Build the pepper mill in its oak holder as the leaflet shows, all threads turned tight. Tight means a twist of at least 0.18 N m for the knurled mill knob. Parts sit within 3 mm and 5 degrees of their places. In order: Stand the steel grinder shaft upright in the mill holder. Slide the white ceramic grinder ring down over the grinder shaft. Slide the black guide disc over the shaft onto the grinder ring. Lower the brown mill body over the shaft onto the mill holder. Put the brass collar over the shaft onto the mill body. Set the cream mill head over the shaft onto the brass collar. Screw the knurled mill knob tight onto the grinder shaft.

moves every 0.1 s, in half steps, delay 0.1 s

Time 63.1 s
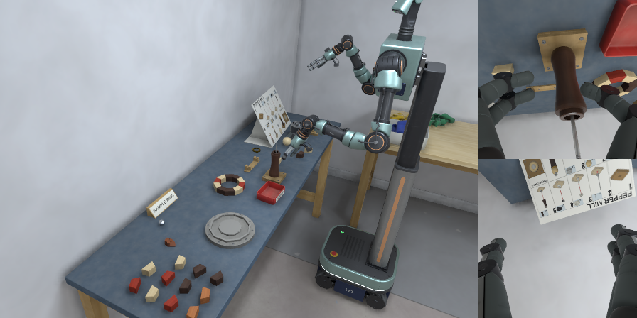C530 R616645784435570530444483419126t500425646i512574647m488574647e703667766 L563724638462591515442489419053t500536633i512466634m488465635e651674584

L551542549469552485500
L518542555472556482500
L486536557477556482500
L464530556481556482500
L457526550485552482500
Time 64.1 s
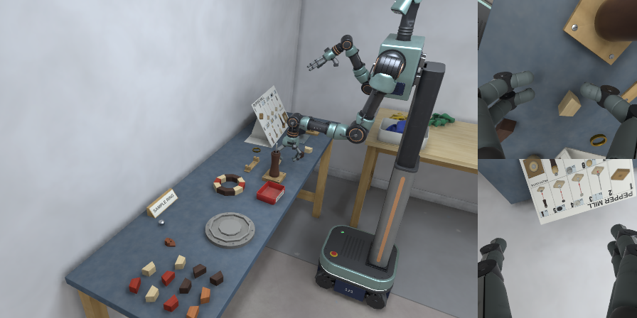C530 R616646785435570530444483419126t500425646i512574647m488574647e703667766 L566741660492600500400492496053t500536633i512466634m488465635e641679623

hold
hold
hold
L497498499
hold
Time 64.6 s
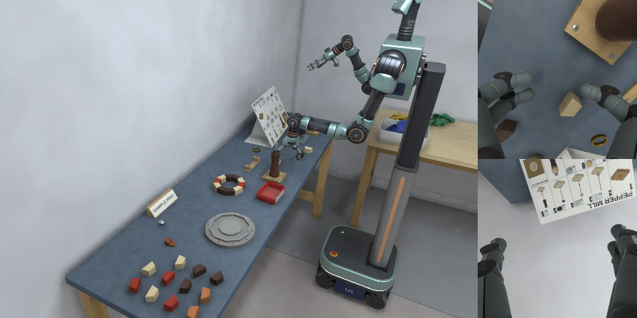C530 R616646784435570530444483419126t500425646i512574647m488574647e703667766 L566741660492600500400492496053t500536633i512466634m488465635e641679623

hold
hold
L502500499 B502498500
B509493500
B519485500
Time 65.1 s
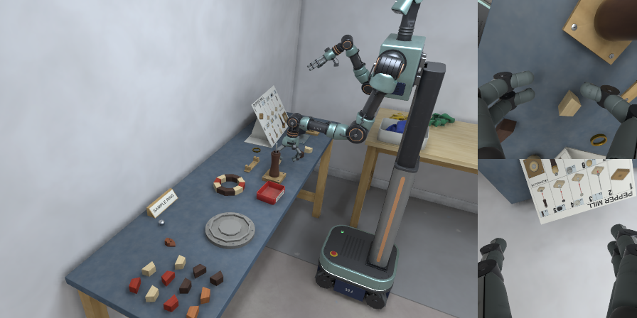C530 R616645785435570530444483419126t500425646i512574647m488574647e703667766 L565741660491600500400491496053t500536633i512466634m488465635e641679623

L500500504498500501500 B530477501
B538470501
B545465500
B549462500
L500498500 B550461500
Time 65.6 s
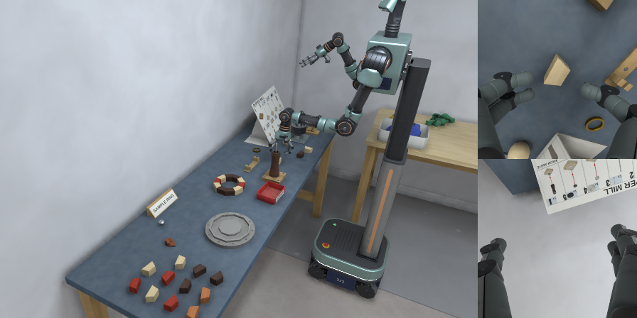C530 R606646807435570530444483419126t500425646i512574647m488574647e694667785 L555742682491600500400491496053t500536633i512466634m488465635e632679642

B548462501
B546464501
B542467500
B534473500
B526479500
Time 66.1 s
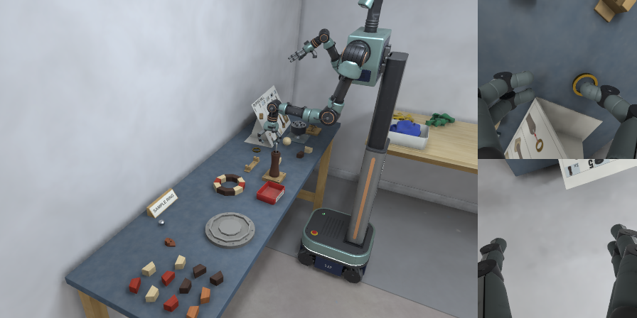C530 R592646836435570529445483419126t500425646i512574647m488574647e681667815 L542742711491600499400491496053t500536633i512466634m488465635e619679672

B517487500
hold
hold
hold
hold
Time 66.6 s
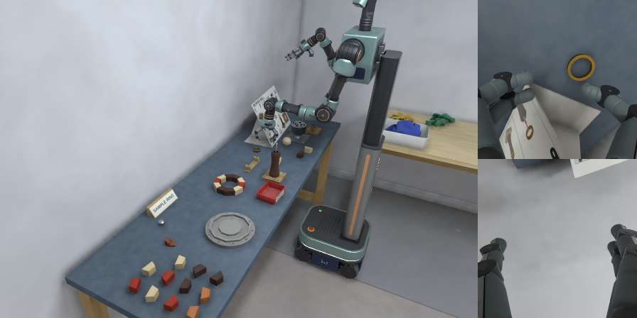C530 R590646842435570530445483418126t500425646i512574647m488574647e676667824 L539741718491600499400491496053t500536633i512466634m488465635e615680681

hold
hold
hold
hold
hold
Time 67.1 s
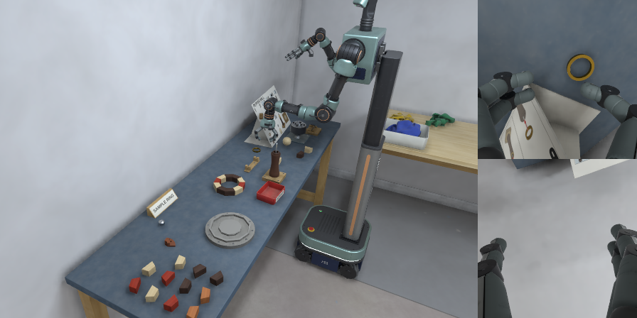C530 R589646843435570529445483419126t500425646i512574647m488574647e676667824 L539742718491600499400491496053t500536633i512466634m488465635e615679681

hold
L487504499
L469514503
L455520503
L451522503
